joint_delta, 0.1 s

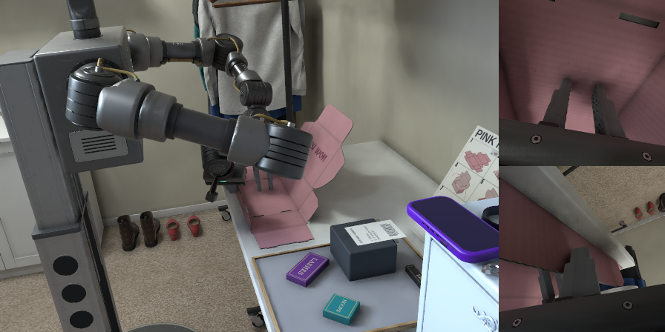R joints 72 23 -108 130 -38 -47 103, 352 4 880, 24 57 -79, -92 39 0, 0. L joints 83 20 -112 102 -50 -8 77, 463 67 837, 0 -29 -96, 100 -2 0, 26. Torso joints 774. Base. Camera 188 -1186 1491, 17 90 -41, 97 -22 -8

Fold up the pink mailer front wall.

R537491507452470580511500 L491498496491506497493500 T499 B500500500
